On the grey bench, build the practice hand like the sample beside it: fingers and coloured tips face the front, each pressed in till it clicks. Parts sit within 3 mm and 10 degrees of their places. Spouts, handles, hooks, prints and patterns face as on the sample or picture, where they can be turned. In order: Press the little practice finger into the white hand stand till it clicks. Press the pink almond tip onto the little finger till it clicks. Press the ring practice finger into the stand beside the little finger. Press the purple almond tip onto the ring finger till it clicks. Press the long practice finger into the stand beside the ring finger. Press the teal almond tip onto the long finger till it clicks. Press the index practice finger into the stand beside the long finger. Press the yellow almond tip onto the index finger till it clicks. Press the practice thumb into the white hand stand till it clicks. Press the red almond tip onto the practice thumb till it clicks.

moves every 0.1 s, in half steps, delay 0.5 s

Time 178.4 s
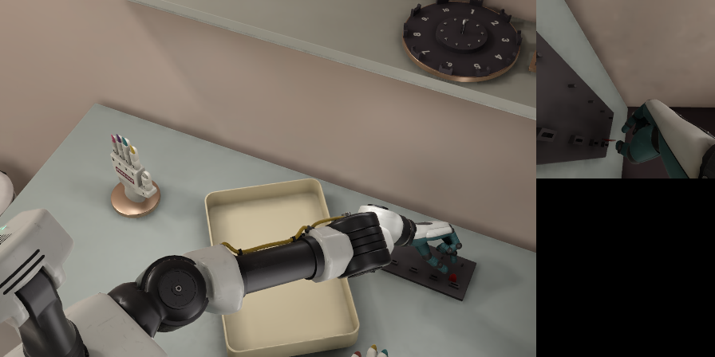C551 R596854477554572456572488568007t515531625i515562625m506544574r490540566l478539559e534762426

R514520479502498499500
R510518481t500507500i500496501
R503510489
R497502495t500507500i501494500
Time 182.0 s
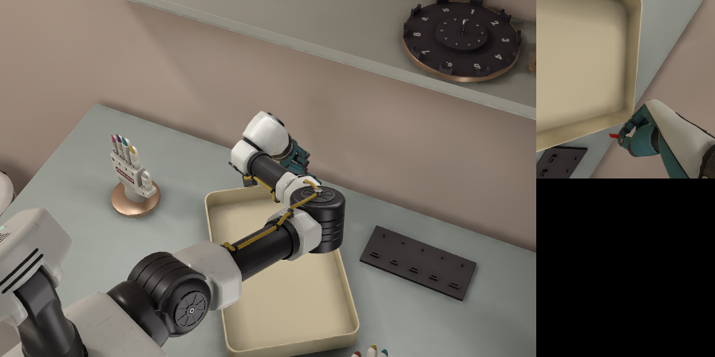C551 R521840523579560487457568559000t515541624i516553626m506545565r490542558l478541552e519769444

R404480495495448525500
R406480494496448527500
R408482490498448526500
R410482485499448528500
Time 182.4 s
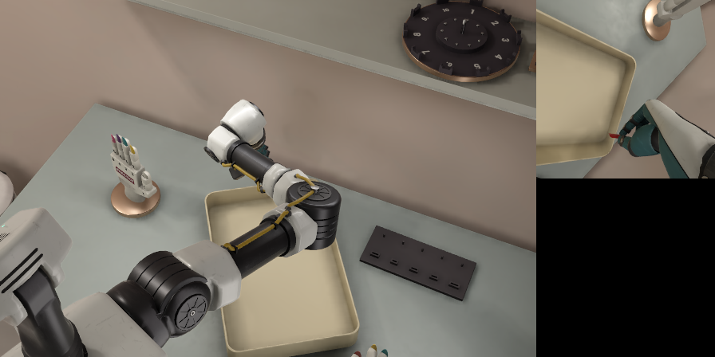C551 R500837528569572510430563533000t515541624i516553626m506545565r490542558l478541552e516769446

R413482481499448528500
R415480482501450531500
R416480479502452533500
R421478479505454534500
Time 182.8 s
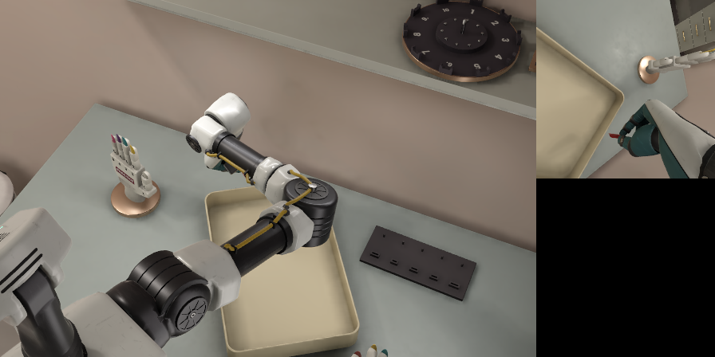C551 R480834528548583529413550502000t515541624i516553626m506545565r490542558l478541552e515769448

R420476477508454536500
R422474478509456538500
R425472479512460539500
R430474483513464541500
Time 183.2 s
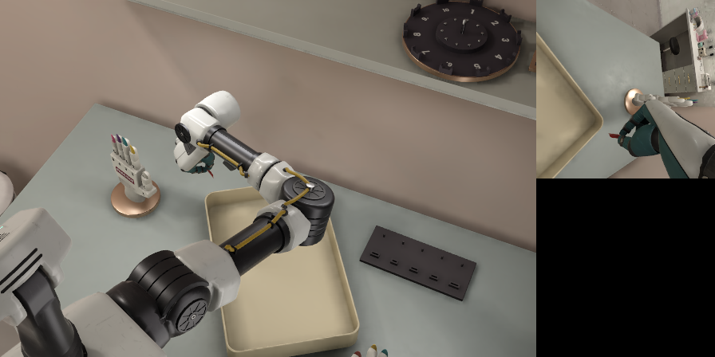C551 R461831526518589541411533469000t515541624i516553626m506545565r490542558l478541552e513770449

R438476490515468540500
R455490497513478532500
R472508504509488520500
R485516506506494511500
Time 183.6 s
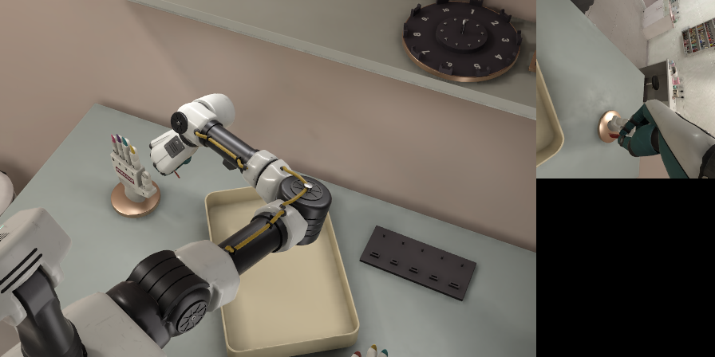C551 R443827522482587545419513443000t515541624i516553626m506545565r490542558l478541552e511771450

R495510503
hold
R501498497
hold
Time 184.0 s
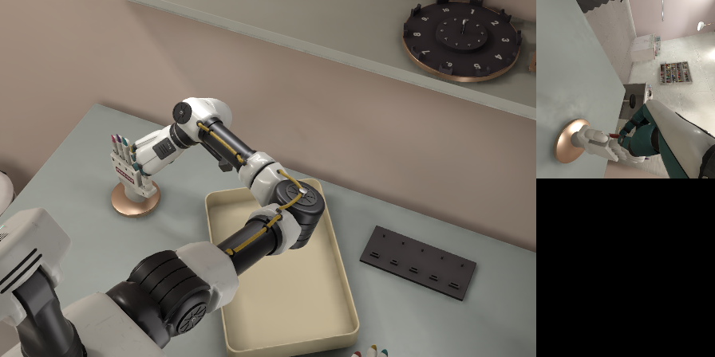C551 R430823520451574546432500427000t515541624i516553626m506545565r490542558l478541552e508775450

Rt502508497i502491497r500501499
R502498499500502500500t502509497m500500499l500500499
R503502501500506500500r500501499
R504504500499508498500m500500499
R504504500499506498500
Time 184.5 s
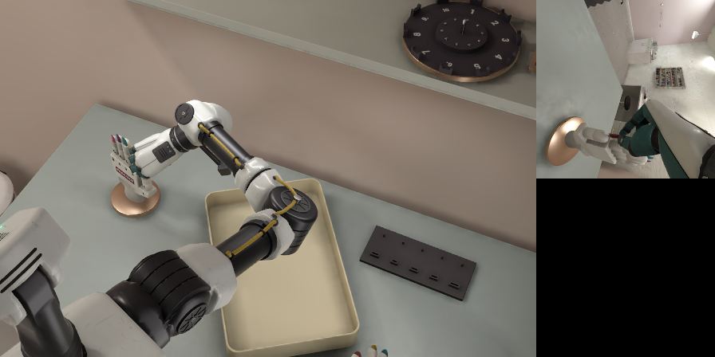C551 R428825521447571546434499425000t515541624i516553626m506545565r490542558l478541552e505778450

R502506499500504500500
R502508499
R502510499496500505500
R501508502491500509500
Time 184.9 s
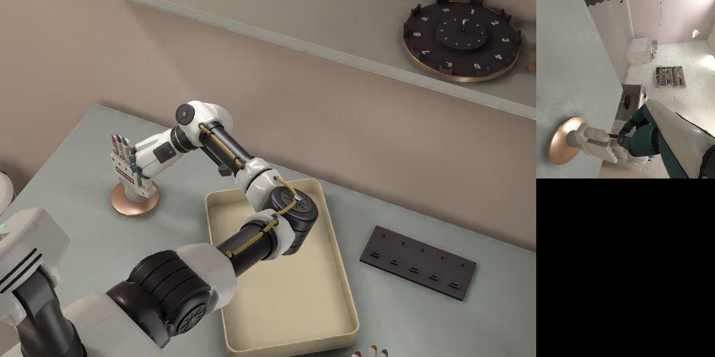C551 R428826522447571547432498426000t515541624i517553626m506545564r490542557l478542552e506778450

R500506500491500509500
hold
R501500497498500501500
hold
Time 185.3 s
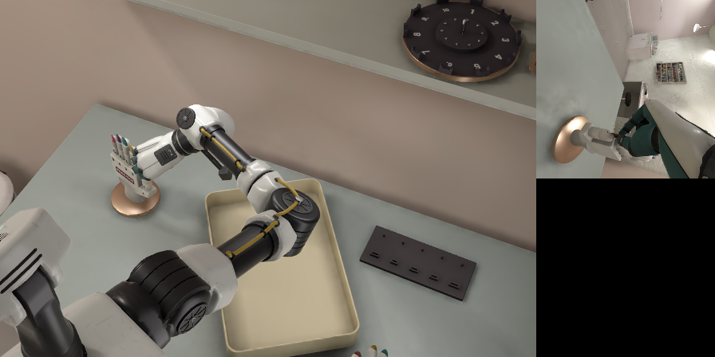C551 R429828522449571548430498429000t516541624i517553626m506545564r490543556l478542552e506779449

hold
R499506498t502511496i501488495
R500512500t503518493i503481492
R500516500t504522490i504477489
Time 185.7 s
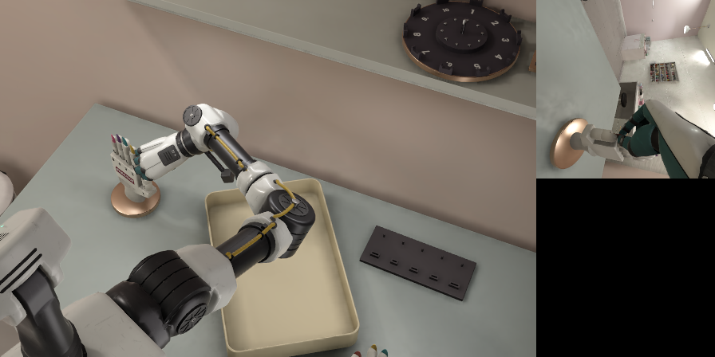C551 R429829522445571545430491429000t515541624i517553626m506545564r490543556l478542552e504780450

R500518500t505522491
R498518501t506521491m500500499
R499518503
hold
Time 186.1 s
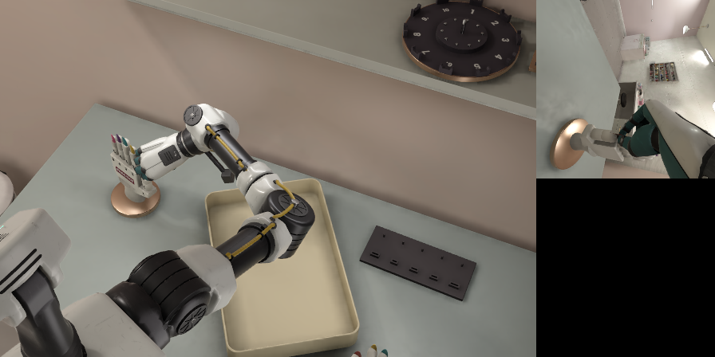C551 R429829522445571545430491429000t515542624i517553626m506545564r490543556l478542552e504781450

R501516502t505521491r500501499l500500499
hold
hold
R499502498t503510496i502487495
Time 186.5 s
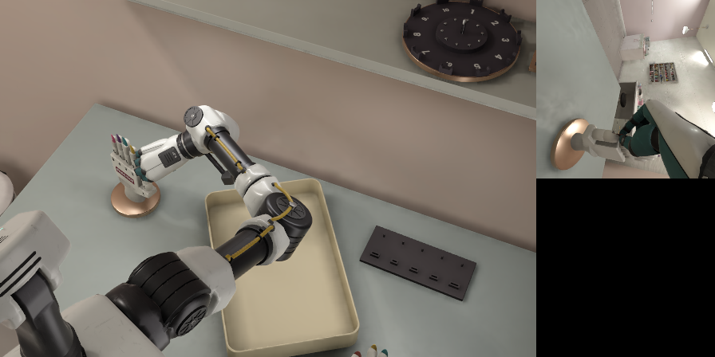C551 R429830522445570545431491429000t513543623i516553626m506545563r490543556l478542552e503782450

R501490497t500499500i500499500r500499500l500500501
R499490498t500497500i500502500
R498492496t500496500i500503500
Rt501492500i499507499m500500502r500499502l501500501
Rt502492501i499506499m500497504r500499504l501497503
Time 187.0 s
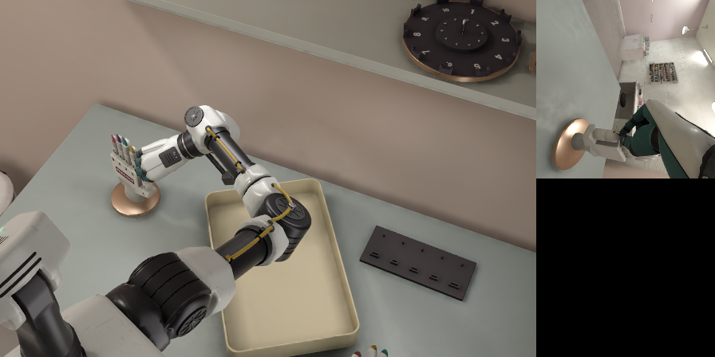C551 R429831523444570545431490429000t512544623i516554626m506545563r490543556l478542551e502782450

Ri499503500m500500505l501499503
R499496498t502498501m500498505r500499506l501498503
R499494498t501499500i500499500m500500507l501500505
R498478496r500499505
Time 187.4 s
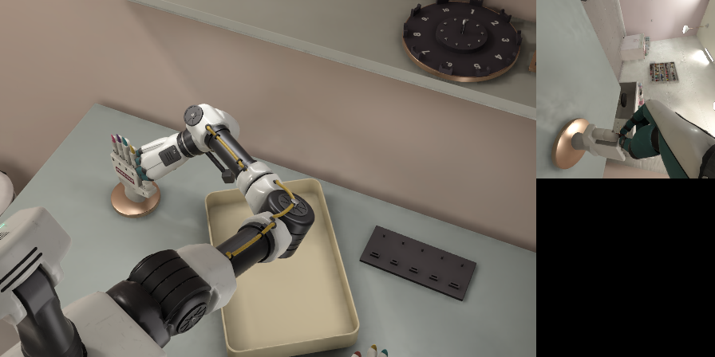C551 R430830523445571544430491429000t512540623i516557626m506545563r490542556l477542551e504781450

R495462491499500498500t501495500i500504499r500500502
R486448474495500496500t501491500i500508500m500501502r500500502l500500501
R473444451492500493500
R463460427487500489500
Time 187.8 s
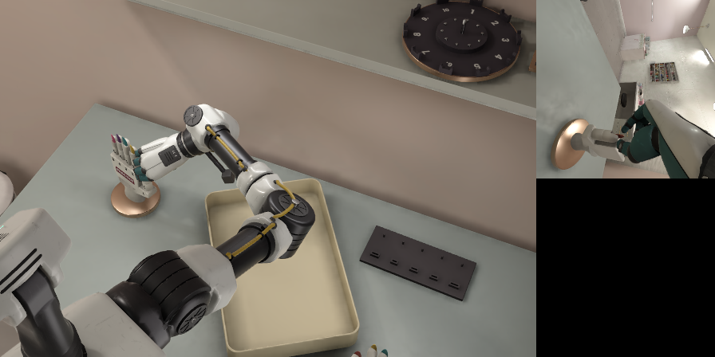C551 R430829522445571545430491429004t514533624i515562626m506543569r490541562l479539555e504780450

R455484413483500486500
R453498414483500486500
R457500425485500490500
R467500443489500492500
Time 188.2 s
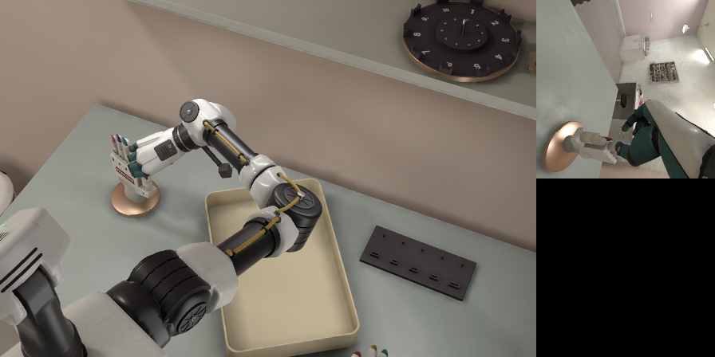C551 R428822519447573543430491429013t515527624i516566625m506544574r490540566l479539559e507776450

R478500460493500495500
R489500479
R495498491499500498500
hold
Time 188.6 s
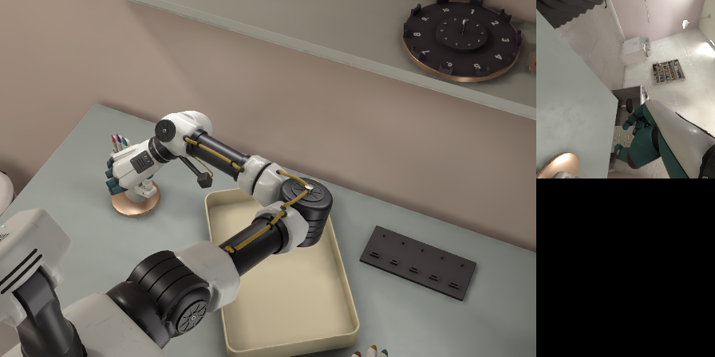C551 R420820503454581535429490430017t515524624i516568626m506544575r490540566l479539559e512771449

hold
hold
hold
hold
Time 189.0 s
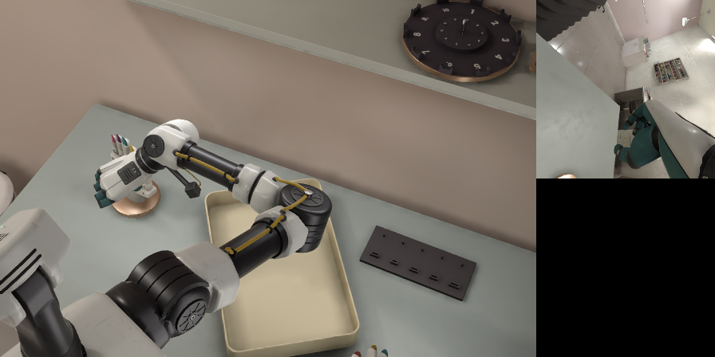C551 R416820496456584532429489431017t515524624i516568626m506544575r490540566l479539559e512773448

R499500498
R499502498
hold
hold
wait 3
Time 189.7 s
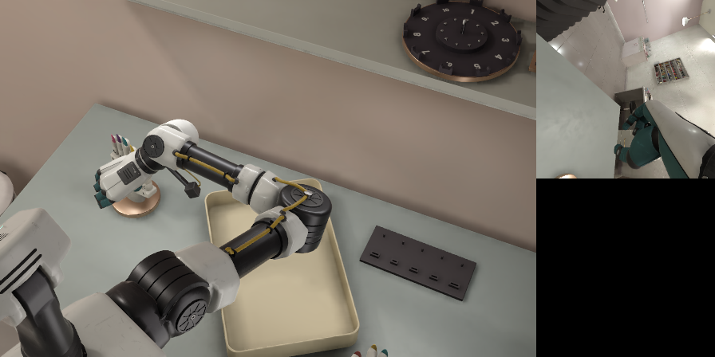C551 R416820496457584532429489431017t515524624i516568626m506544575r490540566l479539559e512773448

hold
hold
hold
hold
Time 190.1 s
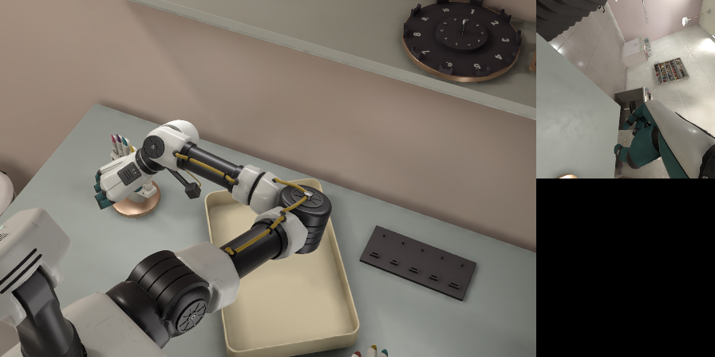C551 R416821496457584532429489431017t515524624i516568626m506544575r490540566l479539559e512774448

hold
hold
hold
hold
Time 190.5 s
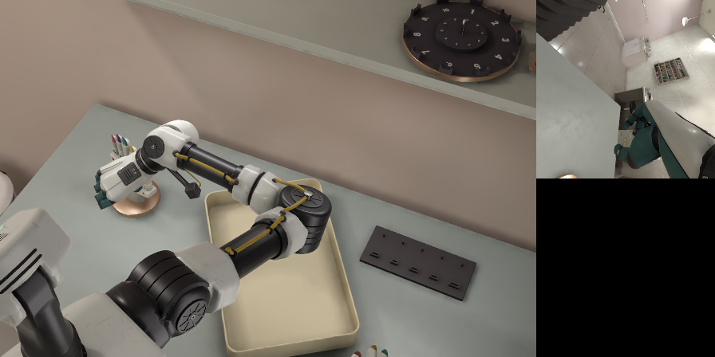C551 R416821496457584532429489431017t515524624i516568626m506544575r490540566l479539559e512774448

done
